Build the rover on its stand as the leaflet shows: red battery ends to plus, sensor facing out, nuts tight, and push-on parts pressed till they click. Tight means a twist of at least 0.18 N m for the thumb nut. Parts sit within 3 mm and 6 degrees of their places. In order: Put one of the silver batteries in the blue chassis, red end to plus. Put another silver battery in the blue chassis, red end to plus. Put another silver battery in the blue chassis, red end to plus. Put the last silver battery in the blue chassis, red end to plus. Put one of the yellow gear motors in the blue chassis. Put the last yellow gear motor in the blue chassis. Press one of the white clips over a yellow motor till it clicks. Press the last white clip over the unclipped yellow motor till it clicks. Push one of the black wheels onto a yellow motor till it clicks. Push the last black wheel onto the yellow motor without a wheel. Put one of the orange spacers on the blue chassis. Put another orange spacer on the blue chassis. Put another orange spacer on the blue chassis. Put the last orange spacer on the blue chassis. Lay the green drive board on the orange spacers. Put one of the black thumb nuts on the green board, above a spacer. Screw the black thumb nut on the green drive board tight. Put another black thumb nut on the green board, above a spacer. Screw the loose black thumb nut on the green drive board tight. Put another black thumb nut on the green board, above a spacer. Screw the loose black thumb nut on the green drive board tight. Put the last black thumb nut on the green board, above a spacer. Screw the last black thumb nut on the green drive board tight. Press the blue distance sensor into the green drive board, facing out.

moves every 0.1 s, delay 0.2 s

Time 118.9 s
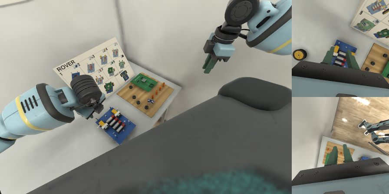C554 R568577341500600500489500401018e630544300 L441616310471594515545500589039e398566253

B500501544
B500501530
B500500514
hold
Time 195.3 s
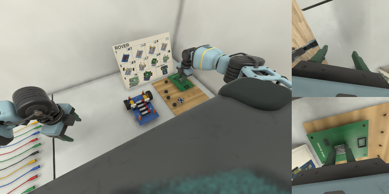C554 R568646395499600500547500412027e591565326 L425617289499600501502499600078e377550230

R474469480
R462476471
R455485466499501501500
R451490463e500495501
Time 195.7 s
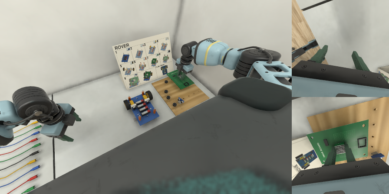C554 R562634391500600501547501412027e598558325 L425617289499600501502499600078e377550230

R451490463
R451490462
R450490462
R451490463
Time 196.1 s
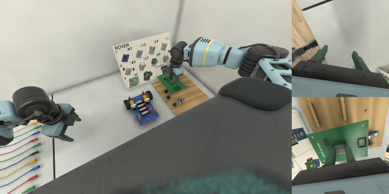C554 R542629375499600500546501411027e599556325 L425617289499600501502499600078e377550230

R451490464e477499509
R451490463e473499510
R452490463e469501509
R452491463e466502508
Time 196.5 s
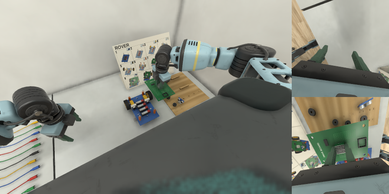C554 R521624359500600500546500411027e591557328 L425617289499600501502499600078e377550230

R452489464500501500500e462501507
R452491463e459503506
R454493465e458503504
R464501472e466505501
